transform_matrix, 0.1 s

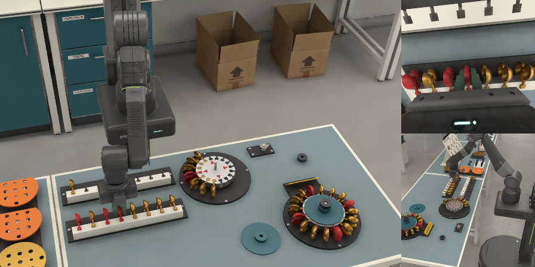R 567 -149 22, 0 0 -100, -2 100 0, 14. Base. Camera 1701 -256 1313, -72 23 -65, 27 96 3
matrix: -1.000 -0.019 0.003 0.567 -0.019 1.000 0.002 -0.149 -0.003 0.002 -1.000 0.022; gripper: 0.014
base: 0.000 0.000 0.000

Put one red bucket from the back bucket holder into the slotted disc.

matrix: -1.000 -0.019 0.001 0.568 -0.019 1.000 0.003 -0.149 -0.002 0.003 -1.000 0.030; gripper: 0.000
